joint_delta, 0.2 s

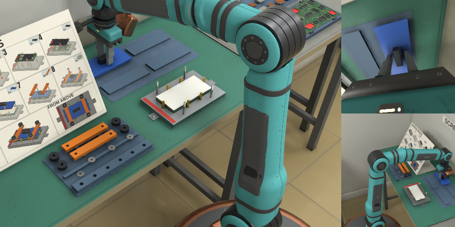R joints -12 3 105 0 72 94, 661 126 31, 0 0 -100, 99 14 0, 34. Camera -451 742 984, 57 -46 -68, -58 -81 6

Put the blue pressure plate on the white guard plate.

R500500501500500500476
